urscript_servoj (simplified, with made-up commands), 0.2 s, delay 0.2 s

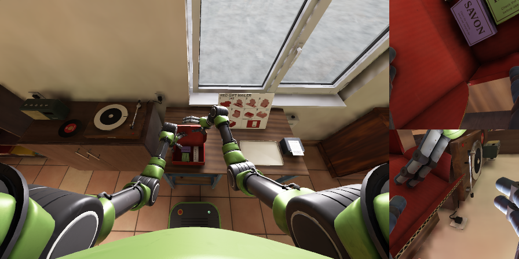R joints -10 21 73 23 -86 -73, 609 36 265, 12 89 -44, 5 44 90, 104, tips 0 -66 144, 12 55 147, -12 55 147. L joints -10 12 72 -6 -94 -30, 562 111 122, 37 -31 -88, -67 57 -48, 126, tips 0 76 145, 12 -74 147, -12 -77 146. Torso joints 800. Base. Head 0 58. Camera 102 -1 1032, 53 0 -85, 0 -100 0
right: servoj([-0.1762, 0.3612, 1.2676, 0.3940, -1.4926, -1.2656])
right: rq_move(44)
right: set_thumb([0.000, -0.066, 0.144])
right: set_index([0.012, 0.055, 0.147])
right: set_middle([-0.012, 0.055, 0.147])
left: servoj([-0.1801, 0.2124, 1.2587, -0.1055, -1.6394, -0.5240])
left: rq_move(0)
left: set_thumb([0.000, 0.076, 0.145])
left: set_index([0.012, -0.074, 0.147])
left: set_middle([-0.012, -0.077, 0.146])
set_torso([0.800])
set_base([0.000, 0.000, 0.0000])
set_head([-0.0001, 1.0108])

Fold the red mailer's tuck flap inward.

right: servoj([-0.0973, 0.3361, 1.4397, 0.3298, -1.5761, -1.0306])
right: rq_move(64)
right: set_thumb([0.000, -0.057, 0.146])
right: set_index([0.012, 0.056, 0.147])
right: set_middle([-0.012, 0.056, 0.147])
left: servoj([-0.1700, 0.1965, 1.2515, -0.0881, -1.5989, -0.5292])
left: set_thumb([0.000, 0.083, 0.142])
left: set_middle([-0.012, -0.072, 0.147])
set_base([0.000, 0.000, 0.0001])
